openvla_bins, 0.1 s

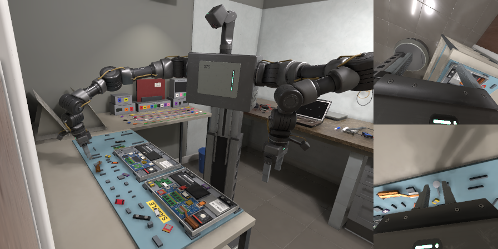R -515 152 1117, 14 89 44, -60 -28 75, 30. L 320 180 806, -5 95 32, -67 20 -71, 110. Base. Camera 570, 5 -95 -32

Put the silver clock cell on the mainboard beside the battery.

128 130 129 130 127 128 70 128 128 128 128 128 128 255 128 128 128
